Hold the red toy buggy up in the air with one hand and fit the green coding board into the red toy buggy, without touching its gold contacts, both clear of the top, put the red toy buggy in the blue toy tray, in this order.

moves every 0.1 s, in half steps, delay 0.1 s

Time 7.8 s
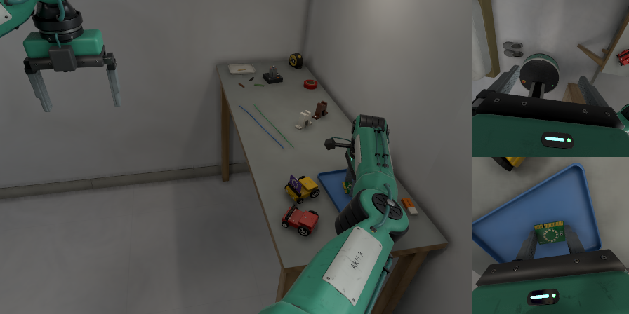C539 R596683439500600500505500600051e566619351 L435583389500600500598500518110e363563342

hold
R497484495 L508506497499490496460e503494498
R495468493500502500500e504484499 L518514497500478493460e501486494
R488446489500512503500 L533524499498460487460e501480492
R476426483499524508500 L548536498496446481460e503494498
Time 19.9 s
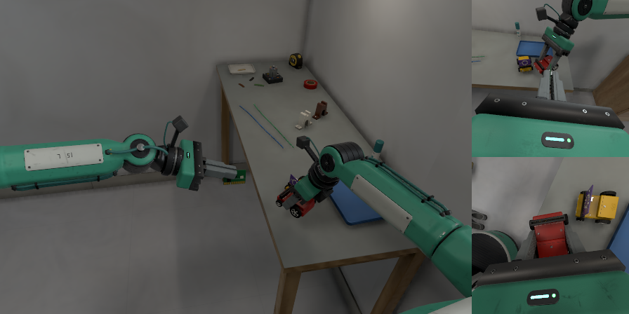C539 R541662410472589535578500563052e599612308 L506632403592534518517506402004e374597351

R411468523501548502500 L520510574500472497500
R415470518503542500500 L523508567502476499500
R428472509504528502500 L526510548500484500500
R446476499502516503500 L530508528500492500500
R465482495 L525506514
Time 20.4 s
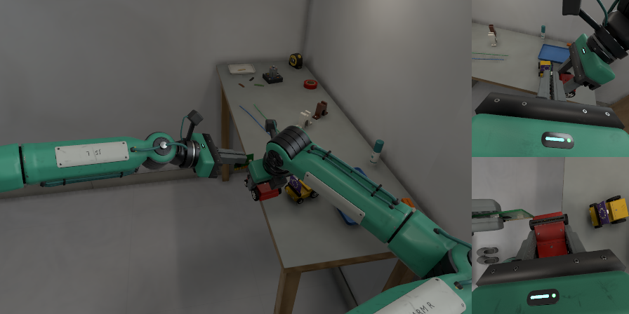C539 R521655414484588544594500534052e591619321 L513635419588533533533506406004e387597351

R479488495 L516504506
R488492496 L507502500
R495496496
hold
hold
hold
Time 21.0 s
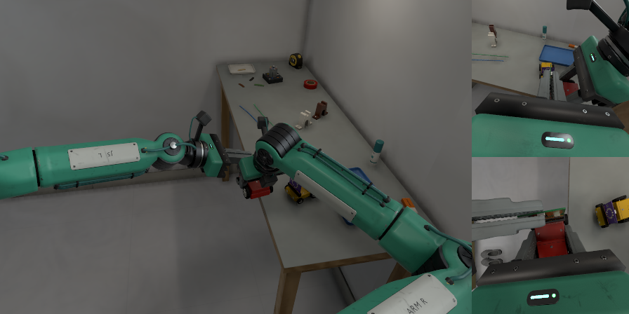C539 R519654414483588544594501534052e590619323 L515636420588533534534506406004e390599351

L499500496
L499502496498500501500
L499502496
L499500496498500501500
L499500496
hold
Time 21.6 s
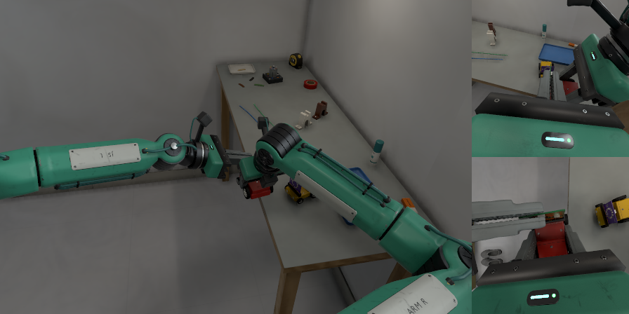C539 R519654414483588544594501534052e590619323 L516637420588534533534505406004e391598351

hold
L498500497
L499502496
L499508496
L499512496
L498518497496500498500
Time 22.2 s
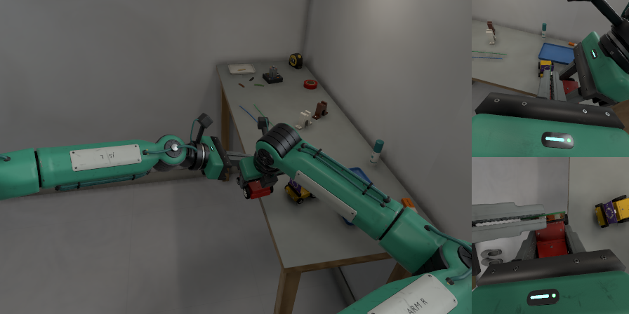C539 R519654414484588544594501534052e590619323 L516639420588534533534505406004e391600351

R497492500502500499500 L498522497493500497500
L498526497493500500500
L498528497493502500500
L499524496494502502500
hold
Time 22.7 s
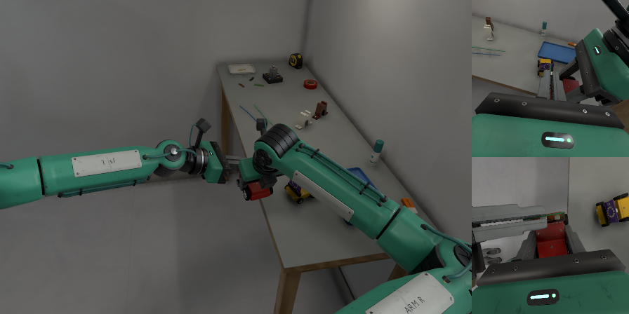C539 R519656414485590542594500534052e589620324 L516642420589532532534499406004e391606351

L499504496
L499494496
L499490496501500504500
L499492496
L499496496
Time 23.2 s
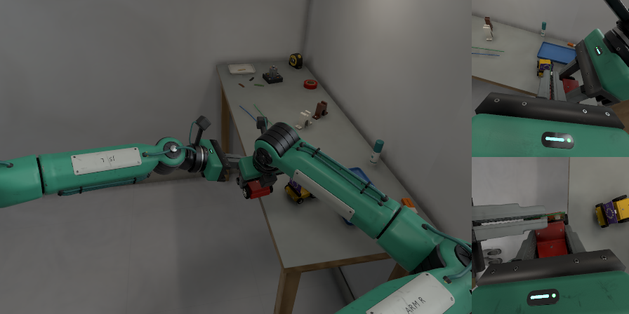C539 R518654414484588544594500534052e590619323 L515640420589533532534500406004e391602351

hold
hold
L499498496498500501510
hold
hold
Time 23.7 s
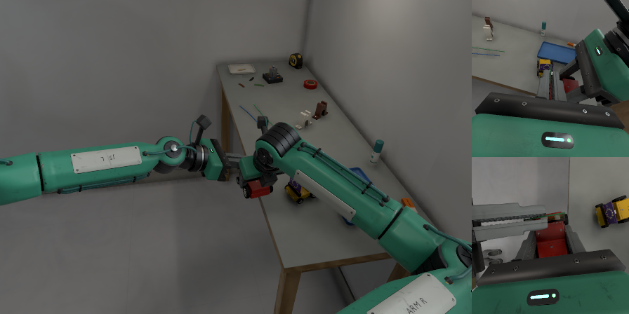C539 R518653414484588544594500534052e590619323 L516640420589534532534500406014e391602351

hold
L492496496
L483492493
L469486487
L453478482
